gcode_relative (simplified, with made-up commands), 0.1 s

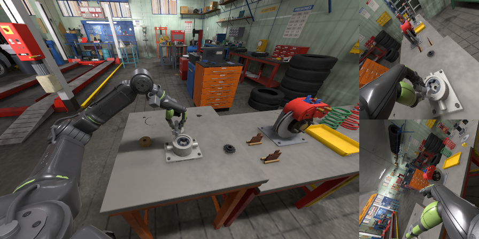R 324 -368 321, 44 89 7, 89 -43 -19, 96, tips 15 -12 123, 21 106 124, 4 106 125, -13 107 122, -28 104 102. L 456 201 149, 0 -1 -100, -68 73 -1, 10, tips 15 -32 124, 24 -56 125, 6 -57 126, -10 -43 56, -22 -42 51. Base. Head 23 36. Camera 101 34 465, 74 32 -59, 40 -92 0

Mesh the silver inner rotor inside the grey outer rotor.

T1 G91 G1 X0.5 Y-0.6 Z-0.3
T2 G91 G1 X1.5 Y-7.3 Z-8.0 A-0.1 B0.0 C-0.6 S0.0
